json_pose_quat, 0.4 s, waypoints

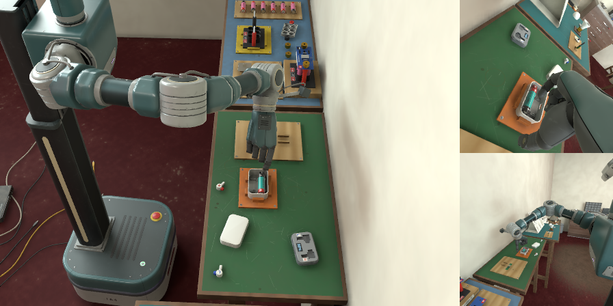R 561 -113 74, -4 -1 -100, 8 -100 1, 46, tips 15 3 125, 15 83 117, 7 43 74, -10 40 66, -21 39 60. Base. Camera 580 -992 1049, -9 67 -74, 99 13 0
{"arm": {"position": [0.561, -0.113, 0.074], "rotation": [0.006, 0.999, 0.039, -0.018], "gripper": 0.046, "thumb": [0.015, 0.003, 0.125], "index": [0.015, 0.083, 0.117], "middle": [0.007, 0.043, 0.074], "ring": [-0.010, 0.040, 0.066], "little": [-0.021, 0.039, 0.060]}, "base": [0.000, 0.000, 0.000]}

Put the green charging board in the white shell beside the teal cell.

{"arm": {"position": [0.565, -0.057, 0.071], "rotation": [0.003, 0.999, 0.039, -0.036], "gripper": 0.025, "thumb": [0.017, 0.021, 0.107], "index": [0.016, 0.074, 0.108]}, "base": [0.000, 0.000, 0.001]}
